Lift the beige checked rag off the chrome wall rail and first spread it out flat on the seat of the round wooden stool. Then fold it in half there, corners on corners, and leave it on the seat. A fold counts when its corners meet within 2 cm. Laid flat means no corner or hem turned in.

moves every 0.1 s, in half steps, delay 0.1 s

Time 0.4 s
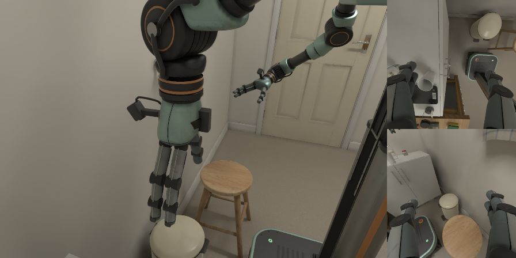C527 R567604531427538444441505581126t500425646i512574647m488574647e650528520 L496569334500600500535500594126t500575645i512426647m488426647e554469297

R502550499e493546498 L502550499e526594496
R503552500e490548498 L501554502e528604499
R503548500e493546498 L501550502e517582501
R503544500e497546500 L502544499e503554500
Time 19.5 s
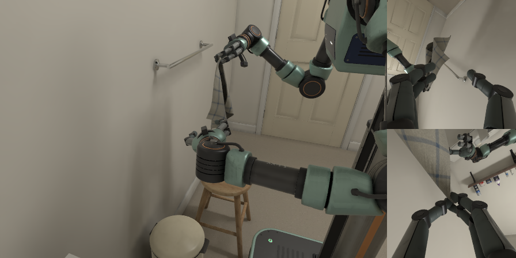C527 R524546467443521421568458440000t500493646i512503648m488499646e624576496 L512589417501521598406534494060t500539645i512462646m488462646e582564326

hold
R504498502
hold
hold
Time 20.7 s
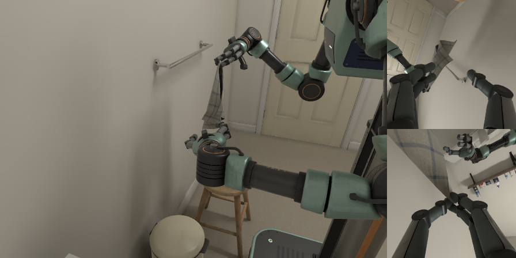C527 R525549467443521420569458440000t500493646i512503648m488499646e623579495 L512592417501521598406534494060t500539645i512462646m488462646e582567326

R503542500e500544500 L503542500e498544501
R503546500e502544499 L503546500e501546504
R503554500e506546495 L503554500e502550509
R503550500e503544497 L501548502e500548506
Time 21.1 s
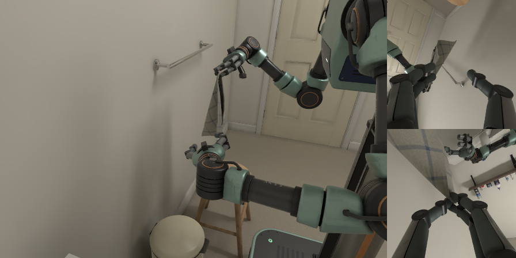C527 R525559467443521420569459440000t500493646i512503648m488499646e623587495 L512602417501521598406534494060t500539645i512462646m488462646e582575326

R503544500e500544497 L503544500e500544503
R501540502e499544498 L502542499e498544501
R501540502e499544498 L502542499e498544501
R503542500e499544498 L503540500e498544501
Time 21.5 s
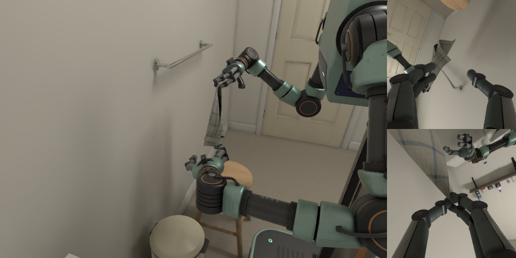C527 R525568467443521420569459440000t500493646i512503648m488499646e623596494 L512611417501521598406534494060t500539645i512462646m488462646e582585327

R503540500e499544498 L503538500e499544498
R503540500e499544498 L503540500e498544501
R501540502e497544500 L502540499e498544501
R503544500e499544498 L502544499e500546503
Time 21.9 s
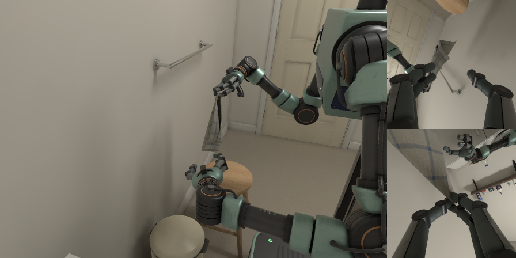C527 R525576467443521420569459440000t500493646i512503648m488499646e623605494 L512619417501521598406534494060t500539645i512462646m488462646e582594326

R503542500e499544498 L501542502e498544501
R503544500e500544497 L501544502e500546503
R501542502e499544498 L503542500e498544501
R501540502e497542500 L502540499e500542500
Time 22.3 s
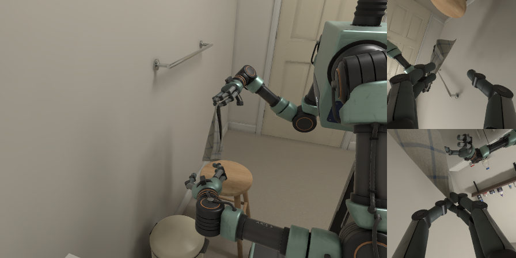C527 R525586467443521420569459440000t500493646i512503648m488499646e623614494 L512628417501521598406534494060t500539645i512462646m488462646e582603327

R502536499e497542500 L503538500e499542498
R503542500e499544498 L503542500e498544501
R503542500e500544500 L503540500e498544501
R503540500e500542500 L500538500e497542500
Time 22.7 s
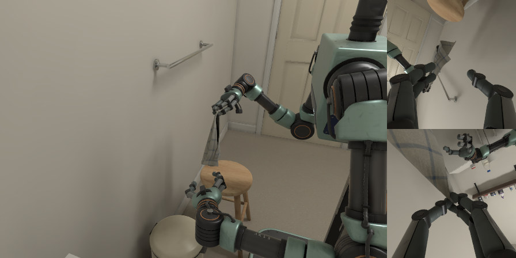C527 R525594467443521420569459440000t500493646i512503648m488499646e623623494 L512637417501521598406534494060t500539645i512462646m488462646e582612327

R503538500e499542498 L500540500e498542501
R503544500e499544498 L502544499e500546503
R501544502e499544498 L503544500e500546503
R500538500e497542500 L503538500e500542500
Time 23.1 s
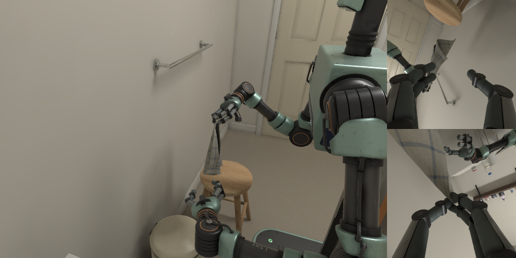C527 R525605467443521420569458440000t500493646i512503648m488499646e623632494 L512647417501521598406534494060t500539645i512462646m488462646e582621327

R503538500e497542500 L503538500e498542501
R503540500e500542500 L502540499e498542501
R503540500e500542500 L500540500e498542501
R500540500e499544498 L501540502e498544501
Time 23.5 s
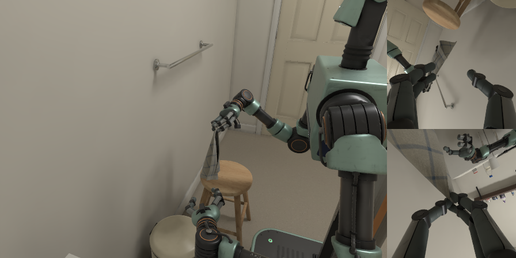C527 R525613467443521420569459440000t500493646i512503648m488499646e623641494 L512656417501521598406534494060t500539645i512462646m488462646e582629327

R500540500e499544498 L501540502e498544501
R503542500e500542500 L503542500e498544501
R503542500e502544499 L502542499e498544501
R503538500e498542501 L502538499e499542498
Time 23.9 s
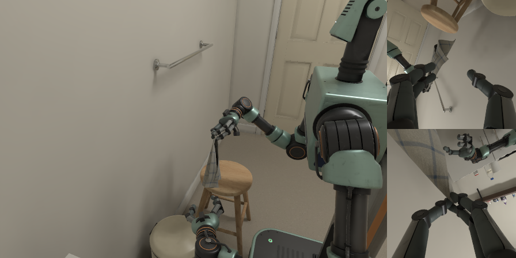C527 R525622467443521420569458440000t500493646i512503648m488499646e623650494 L512665417501521598406534494060t500539645i512462646m488462646e582639327

R501532502e494542502 L502532499e497540497
R503524500e493538504 L501524502e498534494
R503518500e496526501 L501516502e497524497
Re499512498 L503508500e500512500
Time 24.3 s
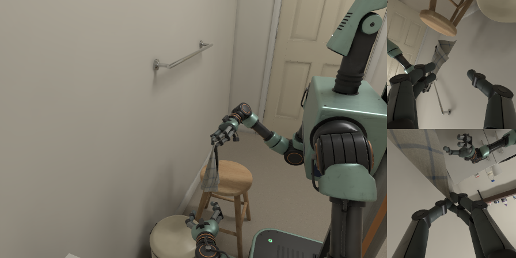C527 R525629467443521420569458440000t500493646i512503648m488499646e622659495 L512672417501521598406534494060t500539645i512462646m488462646e582647326

hold
hold
L500500500
hold
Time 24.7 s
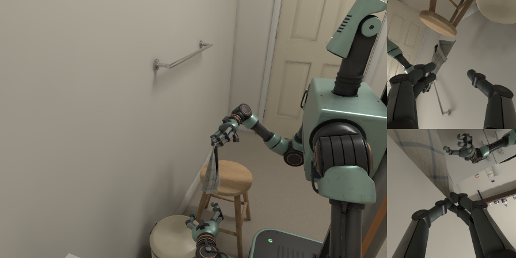C527 R525629467443521420569459440000t500493646i512503648m488499646e622660495 L512672417501521598406534494060t500539645i512462646m488462646e582648325

hold
hold
hold
hold
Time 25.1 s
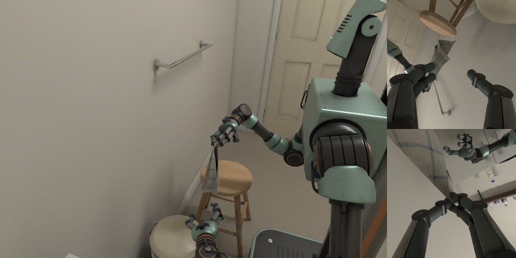C527 R525629467443521420569459440000t500493646i512503648m488499646e622660495 L512672417501521598406534494060t500539645i512462646m488462646e582648326

hold
hold
hold
hold
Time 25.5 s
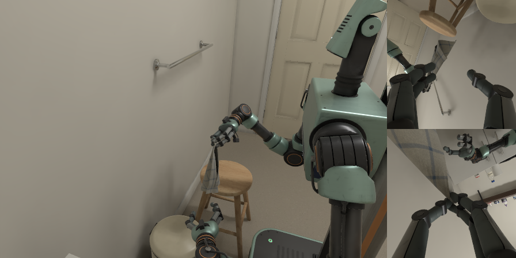C527 R525629467443521420569459440000t500493646i512503648m488499646e622660495 L512672417501521598406534494060t500539645i512462646m488462646e582648326

hold
hold
hold
hold
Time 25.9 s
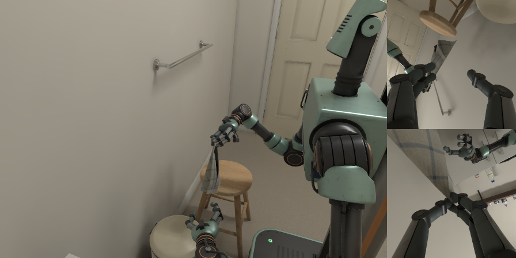C527 R525629467443521420569459440000t500493646i512503648m488499646e622660495 L512672417501521598406534494060t500539645i512462646m488462646e582648326

hold
hold
hold
hold
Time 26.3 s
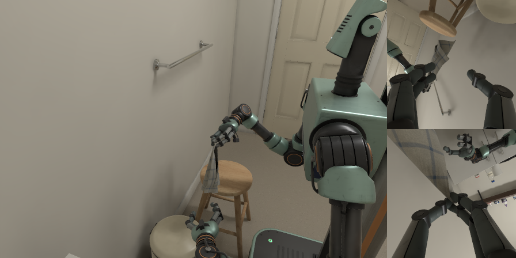C527 R525629467443521420569459440000t500493646i512503648m488499646e622660495 L512672417501521598406534494060t500539645i512462646m488462646e582648326

hold
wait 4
L501498502500502500500t500499500i500501500m500501500
L502500509503506497500t500495500i500505500m500505500
L500502518508510493500
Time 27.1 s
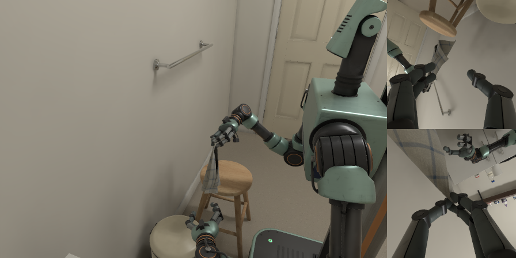C527 R525629467443521420569459440000t500493646i512503648m488499646e622660495 L512672417502521598406534494060t500539645i512462646m488462646e582648326

L499504530511514488500t500495500i500505500m500505500
L500506537512520484500t500492499i500506499m500506499
L501506544513524481500t500499500i500502500m500502500
L501506547513524481500t500492498i500506499m500506499
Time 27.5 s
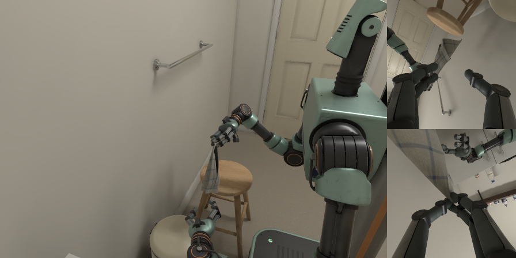C527 R525629467443521420569459440000t500493646i512503648m488499646e622660495 L512673422512514598409541506049t500533645i512467646m488468646e578654336

L503506546513524481500t500502501i500499501m500499501
L503506540512522484500
L501504531509516486500
L501502520506510492500t500502500
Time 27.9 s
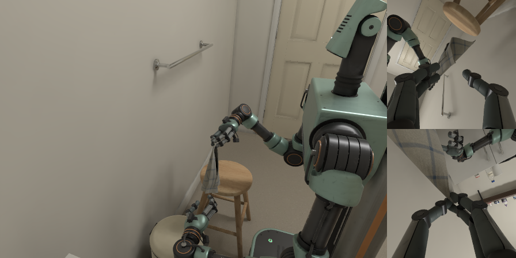C527 R525629467443521420569459440000t500493646i512503648m488499646e622660495 L513675431530501595418551525045t500531645i512469647m488469647e569658353

L501500510502506496500
hold
hold
hold
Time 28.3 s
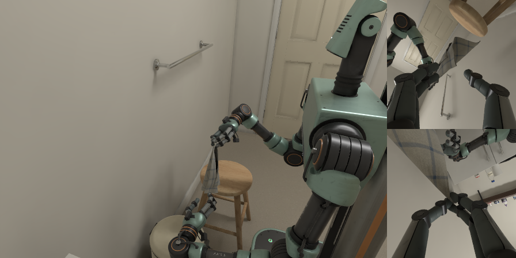C527 R525629467443521420569459440000t500493646i512503648m488499646e623660495 L513675434535497594422554531048t500533645i512468647m488468647e566658358

L505498509504498505500t500495500i500506500m500506500
L508500522508494509500
L513500536512492511500t500495500
L517500544515490514500t500495500i500506500m500506500
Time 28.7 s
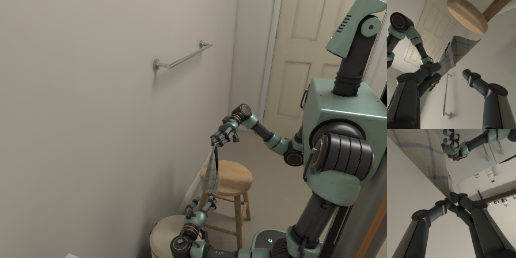C527 R525629467443521420569459440000t500493646i512503648m488499646e623660495 L513675437533495594419550531039t500529645i512473647m488473647e568658359

L515502545515488514500t500495500i500506500m500506500
L516502542515490514500t500495500i500506500m500506500
L512500532512492511500t500495500i500506500m500506500
L510500523508494509500t500495500i500506500m500506500
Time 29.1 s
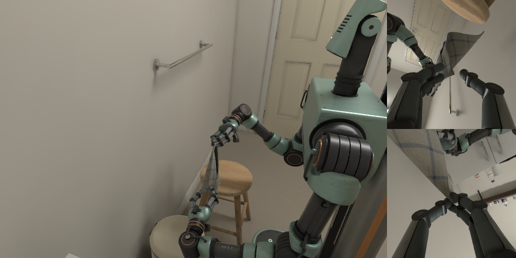C527 R525629467443521420569459440000t500493646i512503648m488499646e622660495 L516675446527488596412538529028t500524645i512479647m488479647e572660365

L505500512t500495500i500506500m500506500
Lt500495500i500506500m500506500
Lt500495500i500506500m500506500
Lt500495500i500506500m500506500
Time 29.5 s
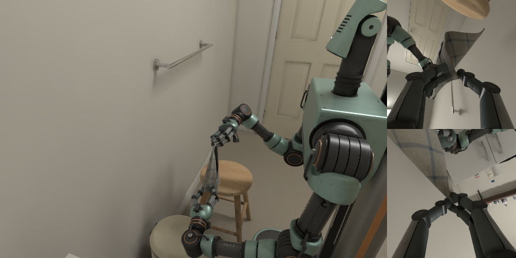C527 R525629467443521420569459440000t500493646i512503648m488499646e622660495 L517676449525486596411535528016t500518645i512486647m488486647e574660368

Lt500495500i500506500m500506500
Lt500495500i500506499m500506499
Lt500495500i500506499m500506499
Lt500495500i500506500m500506500
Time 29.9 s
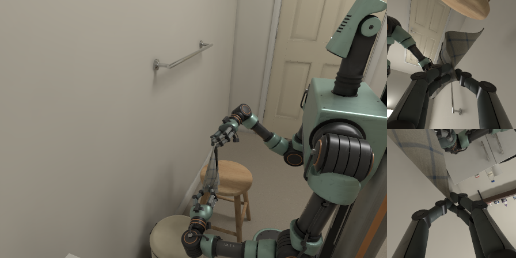C527 R525629467443521420569459440000t500493646i512503648m488499646e622660495 L517676449525487596411535528003t500512645i512492647m488492647e574660368

Lt500495500i500505500m500505500
Lt500495500i500505500m500505500
Lt500494500
Lt500493499i500504499
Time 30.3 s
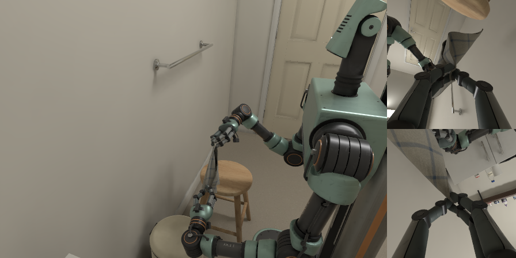C527 R525629467443521420569459440000t500493646i512503648m488499646e622660495 L517676449525487596411535528000t500509646i512496648m488495648e574660367

Lt500495498i500505498m500505498
Lt500491495i500509496m500509496
Lt500488494i500511495m500512495
hold
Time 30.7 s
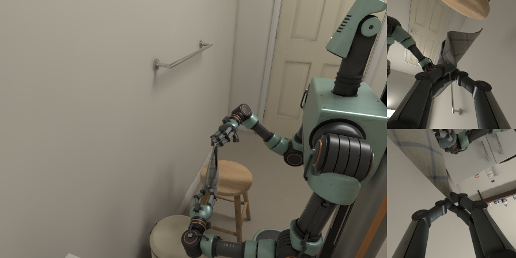C527 R525629467443521420569459440000t500493646i512503648m488499646e622660495 L517676449525487596411535528000t500508647i512497648m488495648e574660367

hold
hold
hold
hold
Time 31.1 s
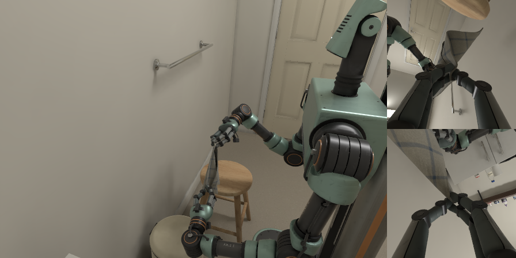C527 R525629467443521420569459440000t500493646i512503648m488499646e622660495 L517676449525487596411535528000t500508647i512497647m488496648e574660367

hold
hold
hold
hold
R510510502497506497500 L503502503
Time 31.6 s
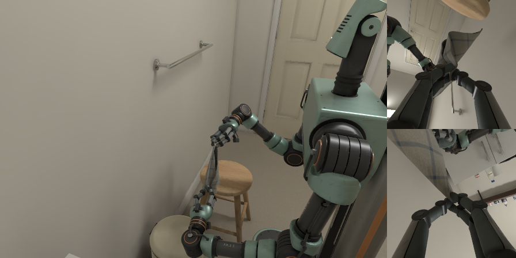C527 R525629467443521420569459440000t500493646i512503648m488499646e622660495 L517676449525487596411535528000t500508647i512497647m488496648e574660367

R518520505493512492500 L502506509499500498500
R529532512487518488500 L506514516496502498500
R537540515483522483500 L507520523493502498500
R541546517481524482500 L509528529493502498500
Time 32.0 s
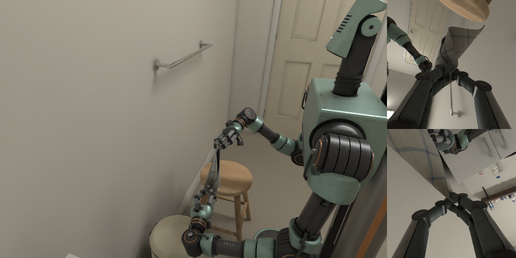C527 R529634469437519425560450437000t500493646i512503648m488499646e631660496 L518678451526488596411537528000t500508647i512497647m488496648e574660369

R541548517481526482500 L509534535490502498500
R540546516481526482500 L510538539490502498500
R540548516481526482500 L513542542489502496500
R540546516481526482500 L514544543487502498500
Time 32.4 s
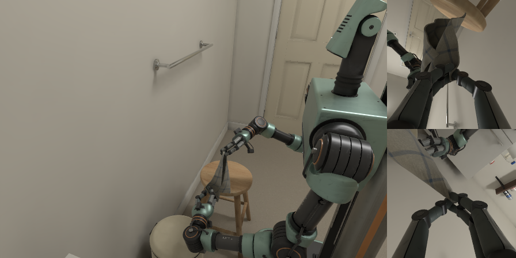C527 R537644473427519435540435436000t500493646i512503648m488499646e653655499 L519686458527493596413540527000t500508647i512497647m488496648e573660375

R540548516480526480500 L514546546487502498500
R539546514481526482500 L511544546487502498500
R539548517481526482500 L513544545487502498500
R540546516481526482500 L513540542487502498500
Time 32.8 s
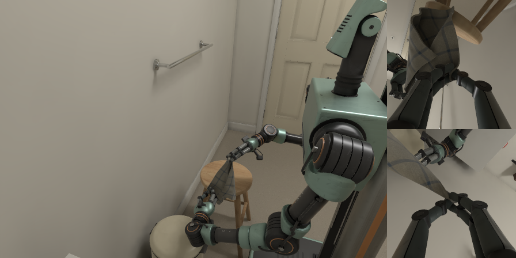C527 R544655476418522447518422440000t500493646i512503648m488499646e669648499 L522696468529501596414544525000t500508647i512497647m488496648e570659383

R540546516480526480500 L513538539489502496500
R540546516480526480500 L510532536490502498500
R540548516481526482500 L511528531490502498500
R541550517481526482500 L505524524
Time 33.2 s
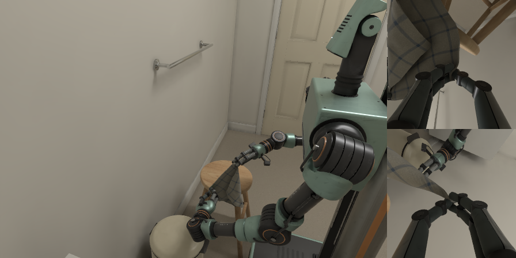C527 R552665480413527459496413451000t500493646i512503648m488499646e681640497 L525703476530507595415548523000t500508647i512497647m488496648e567657389

R544552520480526480500 L500520516494500500500
R544556523482524479500 L499512508
R544560523483524480500
R544562526483526480500 L500500500499500498500
